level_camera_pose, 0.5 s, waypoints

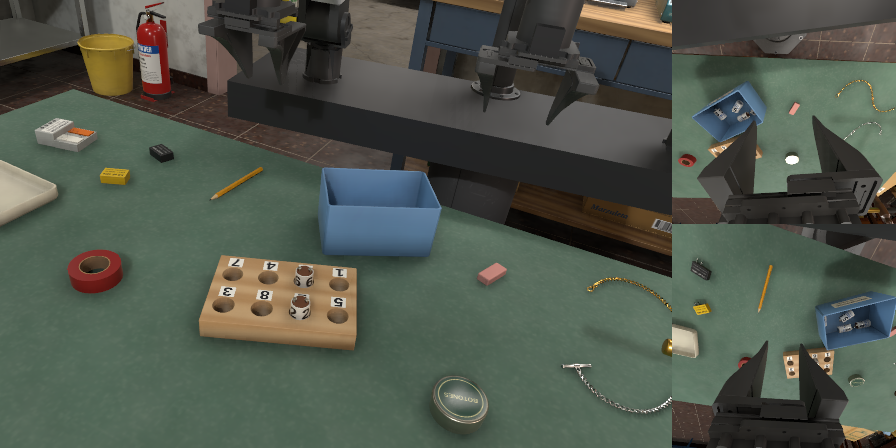R -67 232 665, -2 100 -5, 96 1 -27, 42. L 252 233 622, -2 100 -6, 96 0 -30, 75. Camera 1176, 6 57 82, 100 -10 0
R483558416498600495596501473042 L563558405498600494596500470075

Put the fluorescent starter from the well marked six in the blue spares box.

R499576374499595470600500495042
